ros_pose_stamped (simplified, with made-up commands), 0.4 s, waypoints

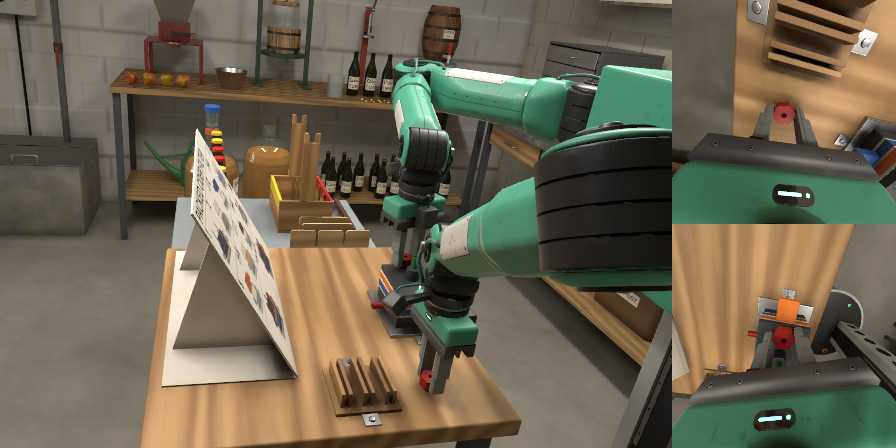R 399 -213 95, 0 0 -100, -91 -42 0, 30. L 417 33 22, 1 2 -100, 14 -99 -2, 30. Camera 708 642 529, -18 -90 -39, -98 15 10
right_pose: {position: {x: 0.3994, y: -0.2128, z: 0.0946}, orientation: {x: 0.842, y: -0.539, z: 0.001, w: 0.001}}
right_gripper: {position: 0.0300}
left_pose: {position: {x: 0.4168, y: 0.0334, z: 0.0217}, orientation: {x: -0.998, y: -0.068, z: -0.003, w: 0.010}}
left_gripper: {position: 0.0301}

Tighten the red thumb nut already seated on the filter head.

right_pose: {position: {x: 0.3995, y: -0.2126, z: 0.0948}, orientation: {x: 0.844, y: -0.537, z: 0.000, w: 0.001}}
right_gripper: {position: 0.0450}
left_pose: {position: {x: 0.4165, y: 0.0338, z: 0.0216}, orientation: {x: -0.998, y: -0.064, z: -0.003, w: 0.007}}
left_gripper: {position: 0.0204}
